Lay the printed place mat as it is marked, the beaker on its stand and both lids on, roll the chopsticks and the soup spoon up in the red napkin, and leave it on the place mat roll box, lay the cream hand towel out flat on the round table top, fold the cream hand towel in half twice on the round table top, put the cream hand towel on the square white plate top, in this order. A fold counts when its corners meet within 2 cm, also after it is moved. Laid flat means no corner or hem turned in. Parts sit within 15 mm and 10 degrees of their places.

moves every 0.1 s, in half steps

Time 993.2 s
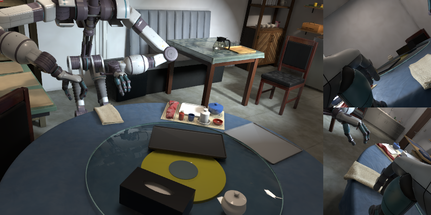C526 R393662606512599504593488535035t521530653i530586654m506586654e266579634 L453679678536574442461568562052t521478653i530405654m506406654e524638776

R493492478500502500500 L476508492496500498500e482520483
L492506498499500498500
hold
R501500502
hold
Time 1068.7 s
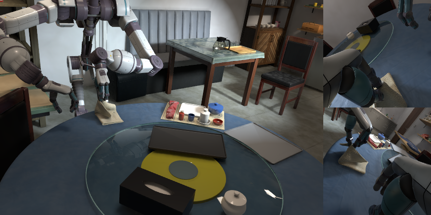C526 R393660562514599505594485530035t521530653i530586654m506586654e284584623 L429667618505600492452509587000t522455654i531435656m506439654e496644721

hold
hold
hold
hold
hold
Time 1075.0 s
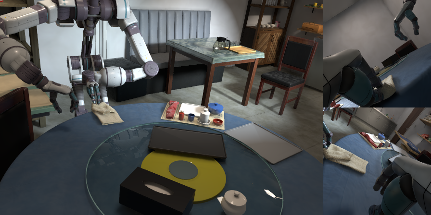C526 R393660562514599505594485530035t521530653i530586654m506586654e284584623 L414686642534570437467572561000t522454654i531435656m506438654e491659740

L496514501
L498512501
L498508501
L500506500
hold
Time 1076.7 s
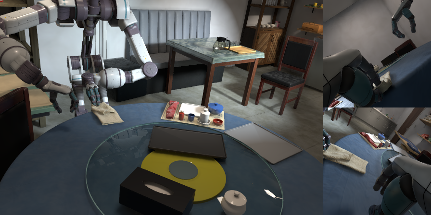C526 R393660562514599505594485530035t521530653i530586654m506586654e284584623 L413691644534570437467572561004t521453653i530427653m506430654e489661742

L499504506
L498504504t500507500i500496501m500494500
L498504504t500503500i500499500m500498500
L499504506t500505500i500496500m500495500
L499506506t500502500i500498500m500498500
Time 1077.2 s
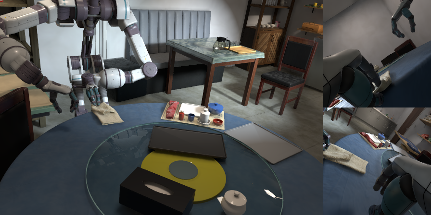C526 R393660562514599505594485530035t521530653i530586654m506586654e284584623 L413692645534570437467572561015t521460653i530425654m506424654e489661743

Lt500505500i500495500m500495500e501498497
L499504503t500507500i500493500m500493500
L501500504t500510500i500490500m500490500
L498500508t500509500i500491500m500491500
L498496508
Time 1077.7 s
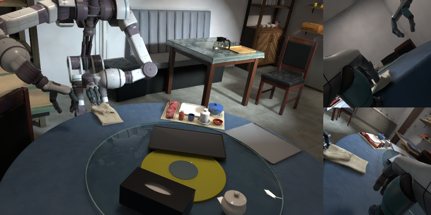C526 R393660562514599505594485530035t521530653i530586654m506586654e284584623 L412693646534570437467572561037t521471653i530413654m506413654e489661743

L496496512
L498496516
L497494517
L498490516503500501500
L497484514
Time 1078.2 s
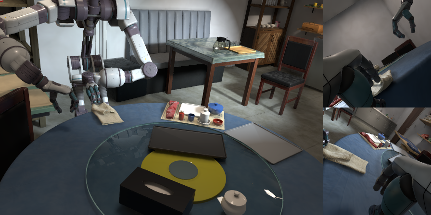C526 R393660562514599505594485530035t521530653i530586654m506586654e284584623 L412691650534570437467571562042t521473653i530411654m506411654e489662745

L499478513505498504500
L499474510508498505500e497506514
L500468507510498505500e492512524
L500468507510498505500
L500466507510498505500
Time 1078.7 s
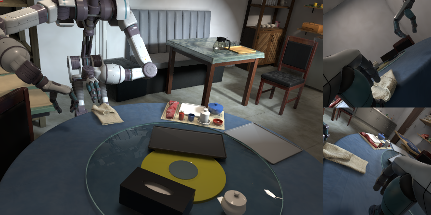C526 R393660562514599505594485530035t521530653i530586654m506586654e284584623 L411684653532576443463565566042t521473653i530411654m506411654e488663749

L500466507510498505500e490512514
L500466507510498505500e481520526
L502470506509498506500e483516521
L501480502505498504500
hold
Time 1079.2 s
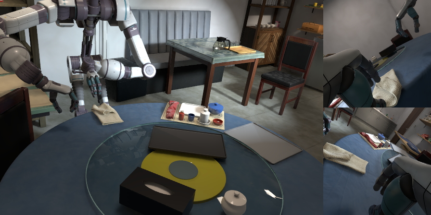C526 R393660563514599505594485530035t521530653i530586654m506586654e284584623 L411677655529582450459558570042t521473653i530411654m506411654e486666752

L500500500
hold
hold
L506492494507498503500
L513486487513498506500
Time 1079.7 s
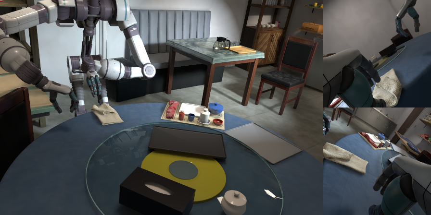C526 R393660563514599505594485530035t521530653i530586654m506586654e284584623 L411677654529582451458557571042t521473653i530411654m506411654e485666752

L519484478518496510500
L523488473521496510500
L525490469523496509500e499492472
L527490468523496509500e499490469
L527492468523494509500e498492471
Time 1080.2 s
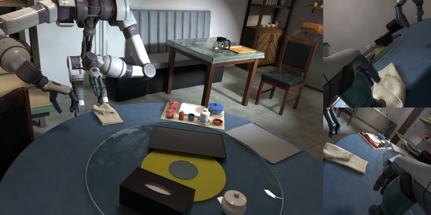C526 R393660562514599505594485530035t521530653i530586654m506586654e284584623 L417674648523592468452539578042t521473653i530411654m506411654e485665746

L527492468523494509500e494494473
L527492468521494510500e493492471
L527494468521494510500e495492470
L527494468523496509500
L528494465523496509500
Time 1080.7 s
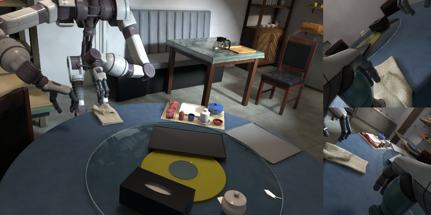C526 R393660563514599505594485530035t521530653i530586654m506586654e284584623 L423673641516598488445519582042t521473653i530411654m506411654e483663739

L528492465523494509500
L527496468521494510500
L525498469521496510500
L524502470523498509500e493486467
L521504470523498509500e493484464
